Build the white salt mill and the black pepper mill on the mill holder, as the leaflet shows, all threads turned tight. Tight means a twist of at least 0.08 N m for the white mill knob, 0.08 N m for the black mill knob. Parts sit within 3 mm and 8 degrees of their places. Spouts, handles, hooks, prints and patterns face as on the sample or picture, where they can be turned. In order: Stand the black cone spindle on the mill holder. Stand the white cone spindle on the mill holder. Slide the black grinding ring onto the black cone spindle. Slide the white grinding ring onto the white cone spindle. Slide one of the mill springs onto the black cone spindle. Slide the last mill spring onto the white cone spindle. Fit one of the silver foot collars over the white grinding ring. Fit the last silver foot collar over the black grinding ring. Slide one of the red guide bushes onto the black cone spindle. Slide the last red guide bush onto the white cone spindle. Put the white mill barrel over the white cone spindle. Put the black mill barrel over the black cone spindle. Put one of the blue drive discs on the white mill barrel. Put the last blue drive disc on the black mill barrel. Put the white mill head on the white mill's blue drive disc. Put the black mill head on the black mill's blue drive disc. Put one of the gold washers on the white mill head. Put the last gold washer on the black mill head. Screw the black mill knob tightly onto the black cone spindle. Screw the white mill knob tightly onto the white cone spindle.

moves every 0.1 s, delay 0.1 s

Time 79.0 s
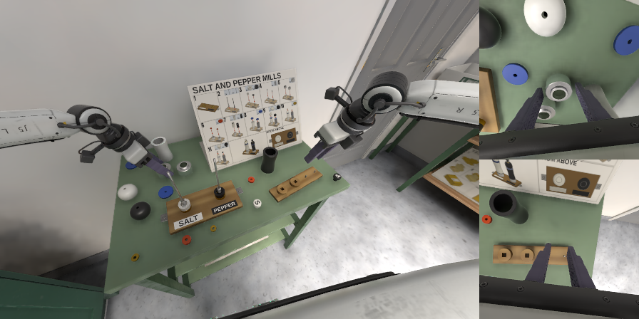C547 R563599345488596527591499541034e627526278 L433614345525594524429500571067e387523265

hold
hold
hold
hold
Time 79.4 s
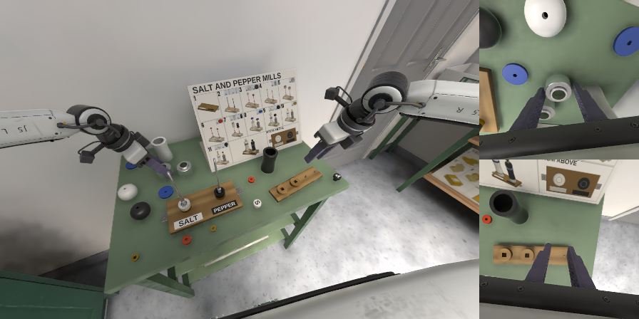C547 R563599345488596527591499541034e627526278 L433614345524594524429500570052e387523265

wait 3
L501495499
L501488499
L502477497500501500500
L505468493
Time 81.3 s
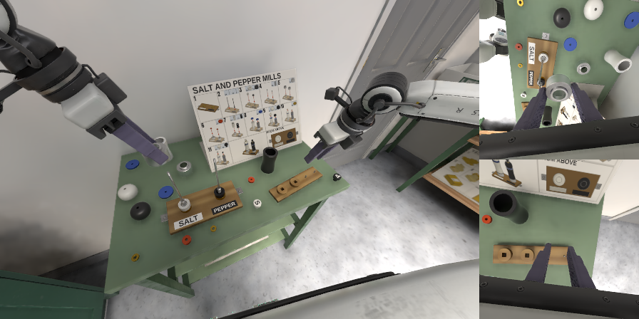C547 R563599345488596527591499541034e627526278 L455564316526594522434500576052e385498247

L513498485499502500500
L507500492
L503501497
L501500499
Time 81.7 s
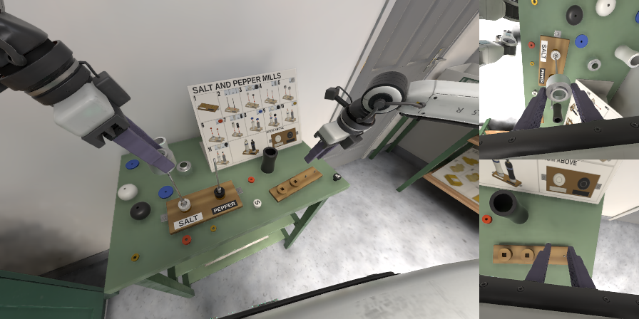C547 R563599345488596527591499541034e627526278 L460562309526594521437500577052e386496246

hold
hold
L499505500
L499513500
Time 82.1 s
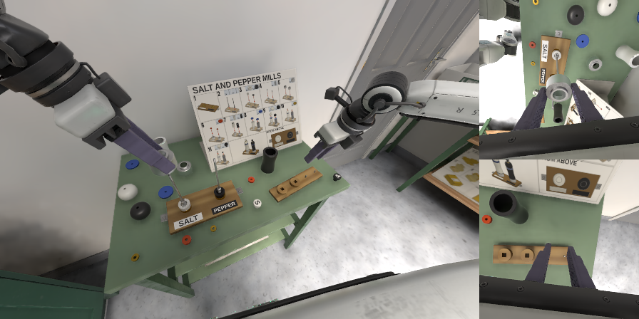C547 R563599345488596527591499541034e627526278 L461563309526594521437500577052e386496246

L500524500
L500534500
L500540500e497511507
L499543500e499511509
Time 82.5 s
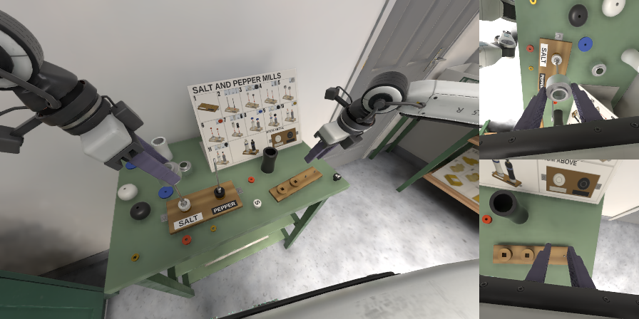C547 R563599345488596527591499541034e627526278 L461575309526594521437500577052e385499248

L500544499e499512511
L500543499e500512512
L500537500e501511511
L500530500e502510510
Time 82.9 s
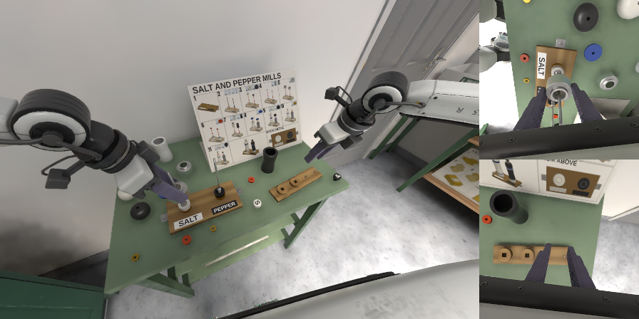C547 R563599345488596527591499541034e627526278 L461592309526594521437500577052e385505253

L500520500e501507507
L500512500e499504503
Le499502501
hold
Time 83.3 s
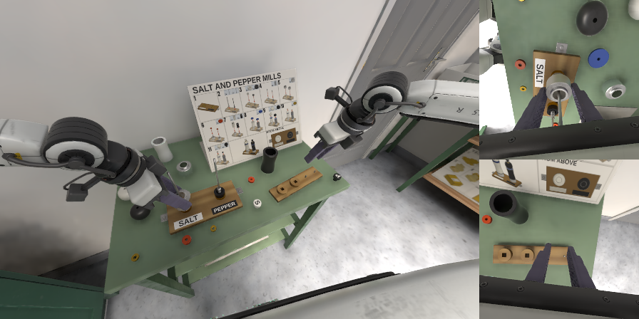C547 R563599345488596527591499541034e627526278 L461602309526594521437500577052e386508256

L500499500
hold
L500500500
L500502500
L500504500
L500504500
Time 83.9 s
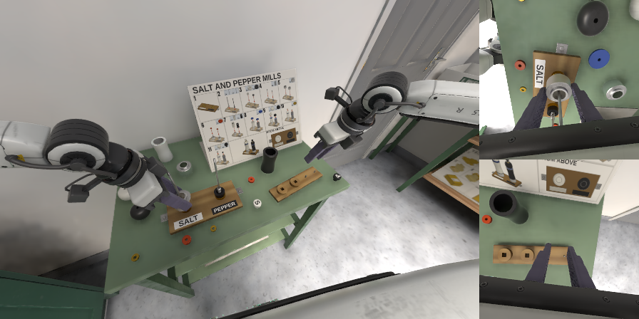C547 R563599345488596527591499541034e627526278 L461603309526594521437500577052e386509257

L500504500e497507501
L500505500e496510501
L500506500e497508501
L500505500e497505500
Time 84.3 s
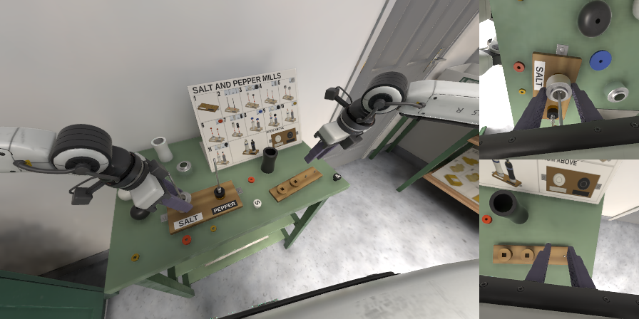C547 R563599345489596527591499541034e627526278 L461605309526594521437500577052e385511257

L500504500
L500505500
L500505500
L500505500
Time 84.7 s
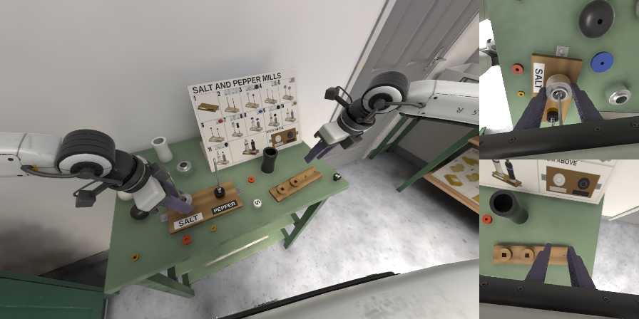C547 R563599345488596527591499541034e627526278 L461608309526594521437500577052e385513258

L500505500
L500504500
L500504500
hold
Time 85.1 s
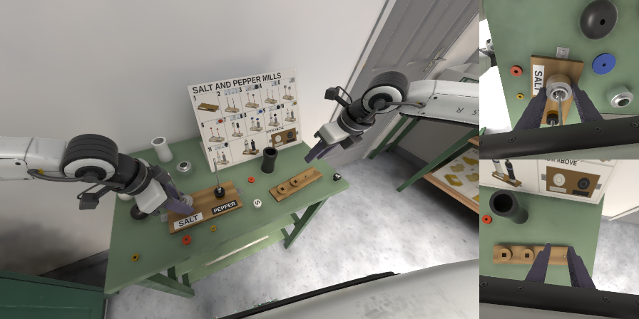C547 R563599345488596527591499541034e627526278 L461610309526594521437500577052e385514259

hold
L500501499500500500515
hold
hold
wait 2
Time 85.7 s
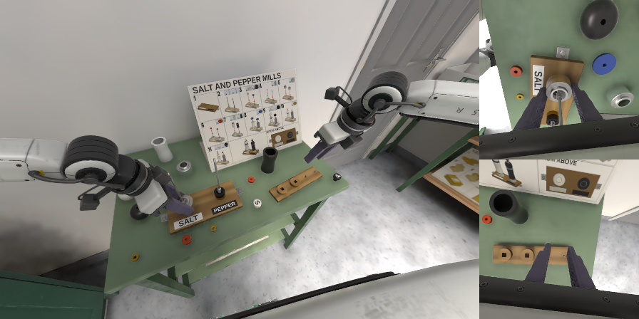C547 R563599345488596527591499541034e627526278 L461610309526594521437500577059e385514259

hold
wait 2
L497496497
L494492494
L487486491
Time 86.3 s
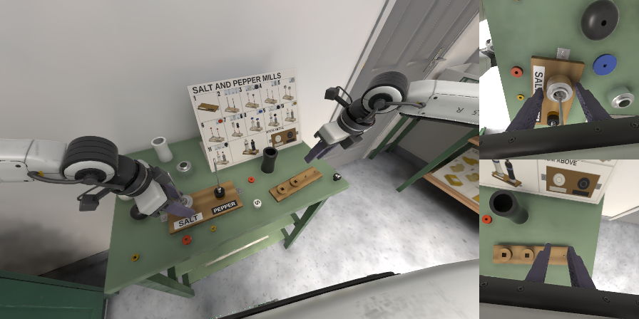C547 R563599345488596527591499541034e627526278 L460610308526594521437500577067e384514258

L479482492
L475485501
L475490513
L479496528e499502500
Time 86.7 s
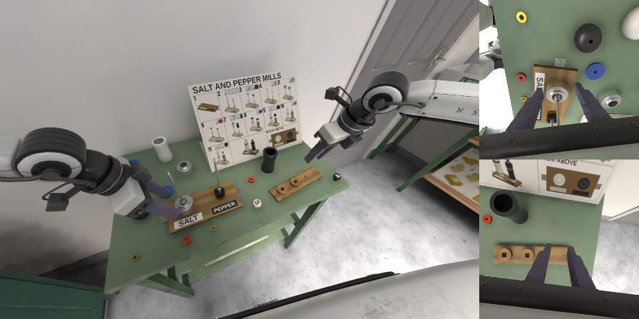C547 R563599345488596527591499541034e627526278 L452603306527594522437500577067e378514249

L484500540500500500500e507502514
L493502547e515502526
L500504550
L507504550
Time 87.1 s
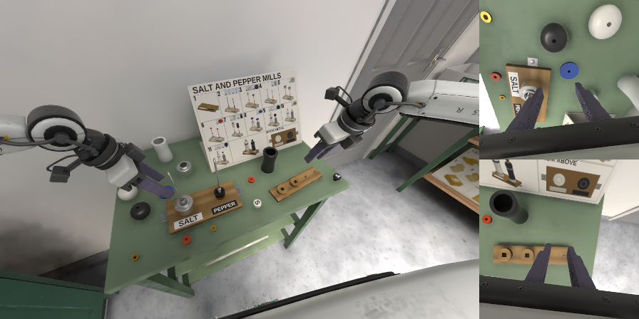C547 R563599345489596527591499541034e627526278 L445603322527594521437501578067e381515253

L510504546
L511503538
L510502530
L507501520
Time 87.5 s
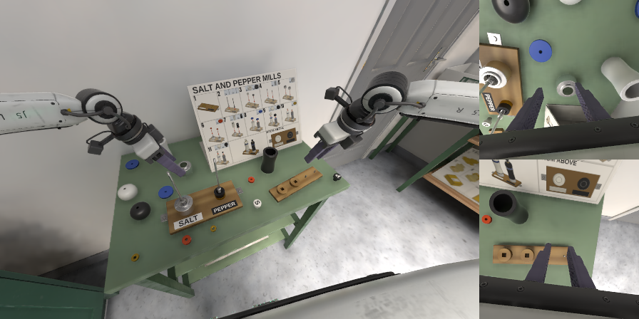C547 R563599345489596527591499541034e627526278 L448604340527594521437501578067e391519267

L505500512
hold
hold
hold
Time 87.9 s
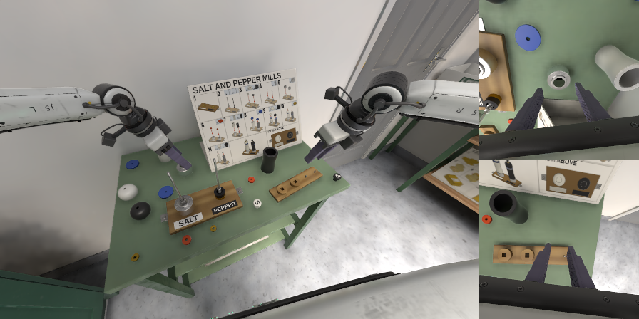C547 R563599345489596527591499541034e627526278 L451604348527594521437501578067e395521272

hold
L500505500
L499510501
L499517501
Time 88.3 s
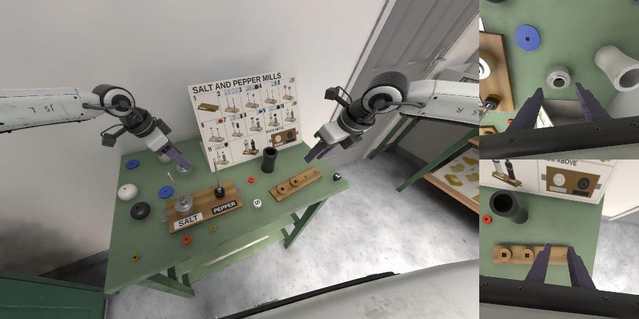C547 R563599345488596527591499541034e627526278 L451605348527594522437500577067e395521272

L499520500
L500516500
L500510500
hold
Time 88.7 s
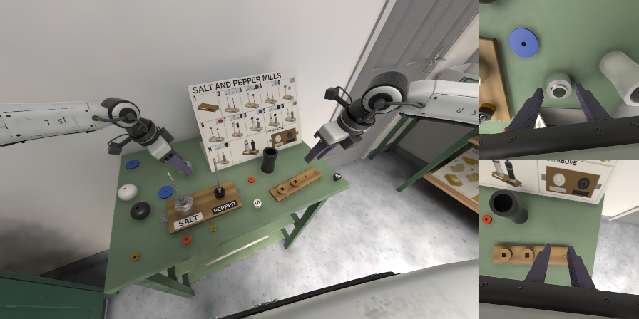C547 R563599345488596527591499541034e627526278 L451612348527594521437500577067e395525273

L500501500
L500500500500500500477
hold
hold
hold
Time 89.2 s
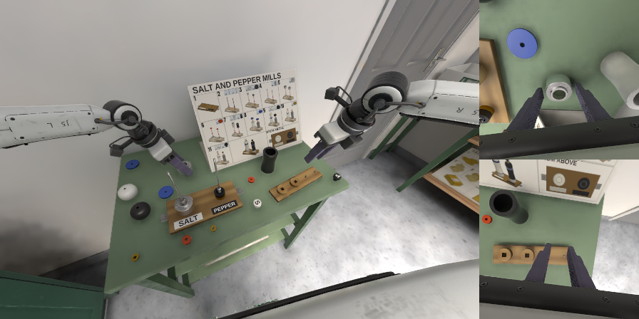C547 R563599345488596527591499541034e627526278 L451614348527594522437500577067e395525273

hold
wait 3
L500495500
L501488499
L503477498e500486497
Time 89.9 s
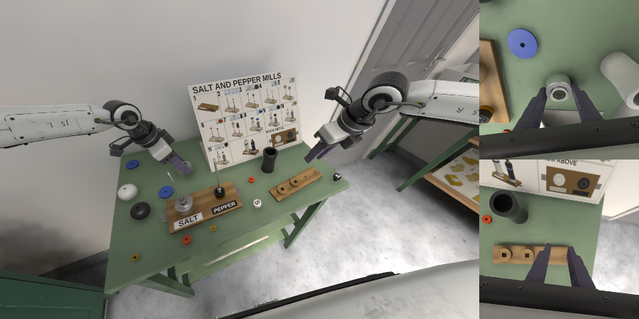C547 R563599345488596527591499541034e627526278 L451613348527594521437500577052e395525273

L506468496e500480495
L511461491e500477493
L516457487e501475492
L520456484
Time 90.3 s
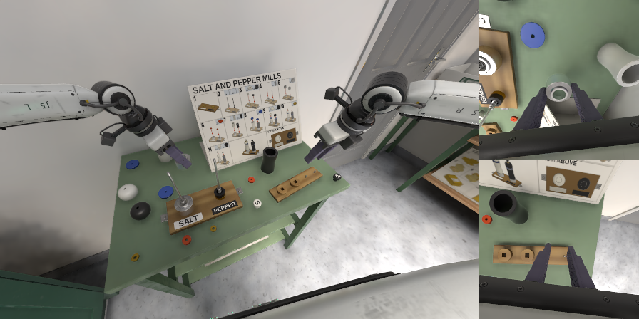C547 R563599345488596527591499541034e627526278 L454600346527594522437500577052e395517270

L523458483
L525460482
L526462481
L528464479
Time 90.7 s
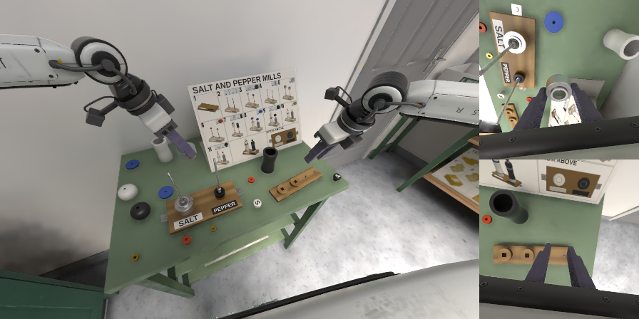C547 R563599345488596527591499541034e627526278 L462583339526594522437500577052e397506267

L530466478
L530471477e513478494
L529478476
L525486478
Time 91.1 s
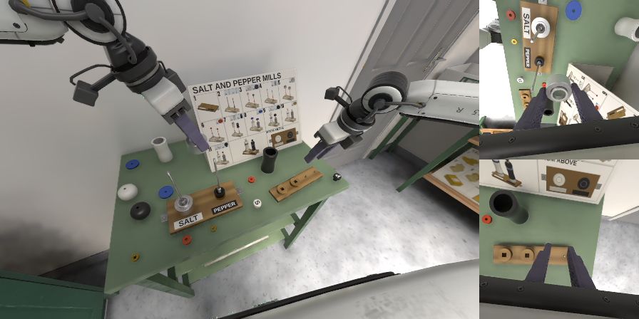C547 R563599345489596527591499541034e627526278 L476566328526594522437500577052e402497265

L520493482
L514497488
L508500492
hold
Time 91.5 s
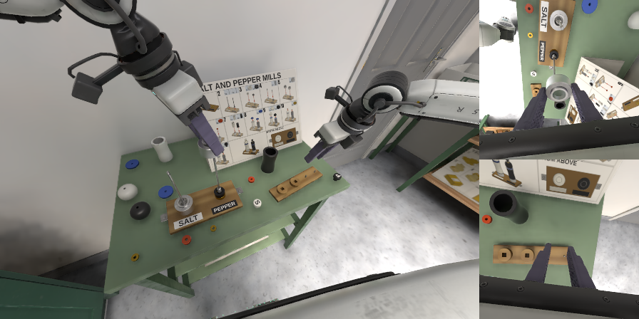C547 R563598345489596527591499541034e627526278 L485562320526594522437500577052e406492264

hold
L500500500
hold
hold
L500505500
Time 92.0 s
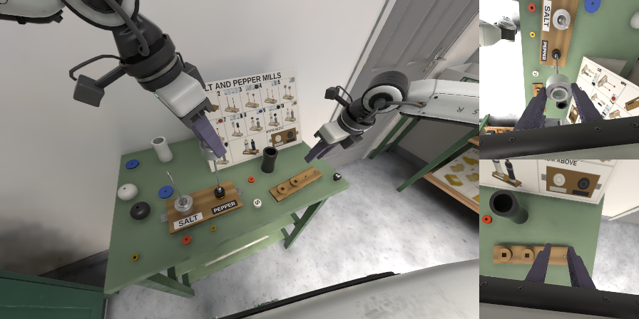C547 R563598345488596527591499541034e627526278 L486562319527594522437500577052e406492264

L500512499
L500524499
L500534500
L500541500e501510509
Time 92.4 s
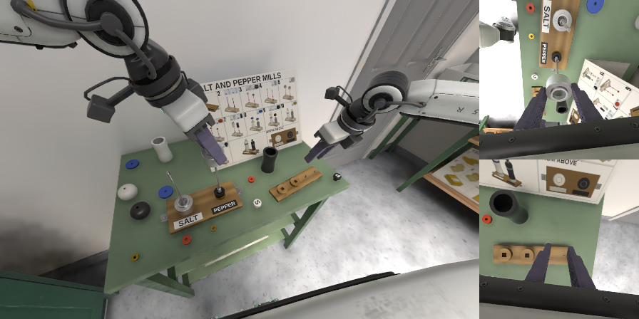C547 R563598345488596527591499541034e627526278 L486570319527594522437500577052e405493265

L500543500e503510510
L500543500e503512511
L500542499
L500537500
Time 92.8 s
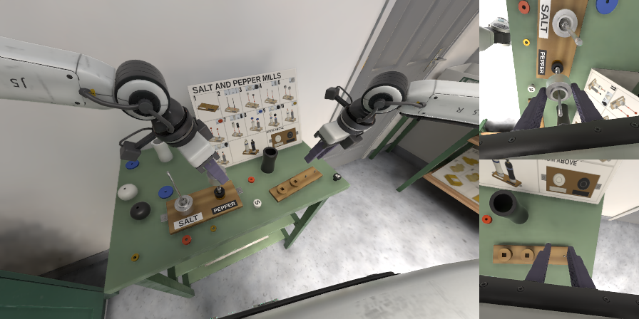C547 R563599345488596527591499541034e627526278 L486587319527594521437500577052e407499270

L500530500
L500520500
L500512500
L500505500
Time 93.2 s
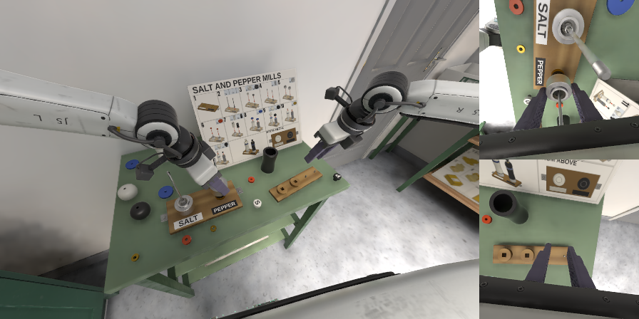C547 R563599345488596527591499541034e627526278 L486601319527594521437500577052e408504274

hold
hold
L500500499
L499502499
L499503500
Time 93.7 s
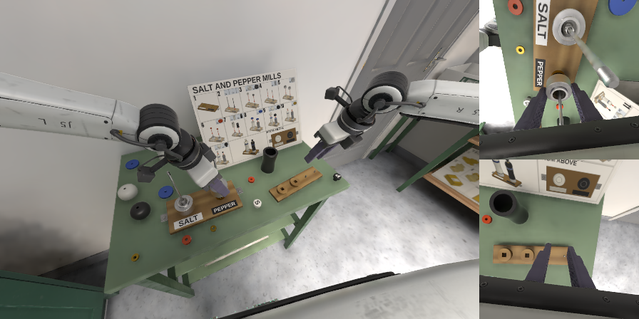C547 R563599345488596527591499541034e627526278 L486603319527594522437500577052e409505274

L500504500
L500505500
L500505500
L500505500
